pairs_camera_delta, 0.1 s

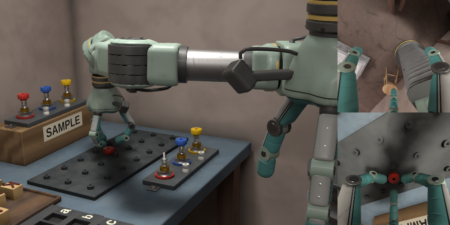R -152 79 1296, 3 96 28, -99 6 -10, 34, tips 0 -25 133, 22 13 133, -22 13 133. L 153 74 487, 3 96 28, -59 -21 78, 142, tips 0 82 147, 71 -41 147, -71 -41 147. Base. Camera 468, -2 -96 -28

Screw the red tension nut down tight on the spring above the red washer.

R: position x=+1 y=+22 z=+6 grip=+1 thumb thumb_x=+0 thumb_y=+0 thumb_z=+0 index index_x=+0 index_y=+0 index_z=+0 middle middle_x=+0 middle_y=+1 middle_z=+0 | L: position x=+0 y=+0 z=+0 rotation rx=+0.1 ry=+0.0 rz=+0.0 | base forward=+0 left=+0 turn_left=+0.0
